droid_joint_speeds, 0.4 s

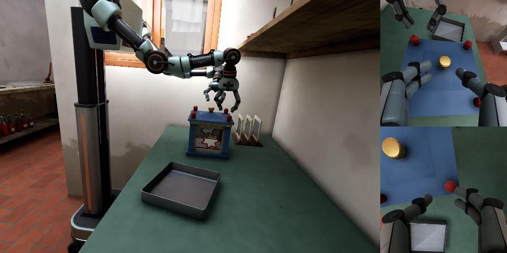R joints 44 -5 60 5 -100 12, 645 -152 267, 6 16 -98, 99 -14 4, 38, tips 0 -28 145, 12 27 147, -12 27 147. L joints 38 -7 57 46 -96 9, 585 -9 279, -10 -78 -62, -99 5 10, 41, tips 0 30 145, 12 -29 147, -12 -29 147. Torso joints 872. Base. Camera 535 -1094 437, -6 96 -28, 99 8 7

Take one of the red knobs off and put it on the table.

[0.05, 0.00, -0.12, 0.04, 0.13, 0.61, 0.70, 0.000, 0.000, 0.000, 0.000, 0.000, 0.000, 0.000, 0.000, 0.000, 0.04, -0.04, -0.20, 0.13, 0.04, -0.44, 0.67, 0.000, 0.000, 0.000, 0.000, 0.000, 0.000, 0.000, 0.000, 0.000, 0.000, 0.000, 0.000, 0.000]
